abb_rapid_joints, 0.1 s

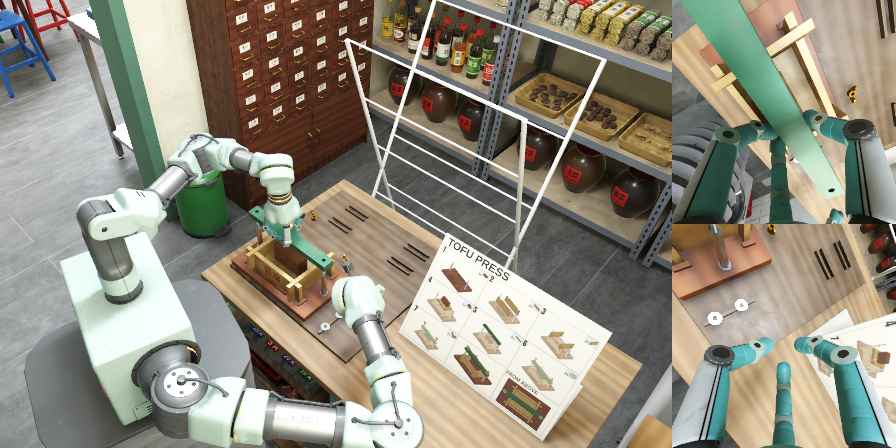R joints 81 41 -79 121 -139 85 -82, 520 -86 144, 42 36 -84, 72 -69 7, 29, tips 0 -22 146, 19 11 147, -19 11 147. L joints 85 44 -72 117 -139 133 40, 448 206 166, 6 2 -100, 96 28 6, 23, tips 0 32 146, 7 -12 141, -6 -12 140. Torso joints 351. Base. Camera 17 -775 1243, 37 62 -69, 86 -51 1
T_ROB_R: MoveAbsJ [81.3,41.2,-78.6,120.5,-138.6,85.2,-81.9], vmax, fine, tool0;
T_ROB_R: g_MoveTo 28.6;
T_ROB_R: Set_thumb [0.0,-22.4,146.4];
T_ROB_R: Set_index [19.5,11.1,146.8];
T_ROB_R: Set_middle [-19.4,10.8,146.7];
T_ROB_L: MoveAbsJ [85.4,43.8,-71.8,117.4,-139.1,132.9,39.7], vmax, fine, tool0;
T_ROB_L: g_MoveTo 23.1;
T_ROB_L: Set_thumb [0.0,32.0,146.3];
T_ROB_L: Set_index [6.8,-11.6,140.8];
T_ROB_L: Set_middle [-5.9,-11.7,140.4];
Set_torso [350.5];
Set_base [0.0,0.0,0.0];

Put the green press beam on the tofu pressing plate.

T_ROB_R: g_MoveTo 28.5;
T_ROB_R: Set_index [19.8,10.7,146.2];
T_ROB_R: Set_middle [-19.3,10.3,146.5];
T_ROB_L: MoveAbsJ [84.6,43.9,-71.8,118.3,-140.1,132.2,40.7], vmax, fine, tool0;
T_ROB_L: g_MoveTo 8.2;
T_ROB_L: Set_thumb [0.0,3.1,133.8];
T_ROB_L: Set_index [2.8,8.3,132.8];
T_ROB_L: Set_middle [-1.9,9.3,132.4];
Set_base [0.1,-0.1,0.0];
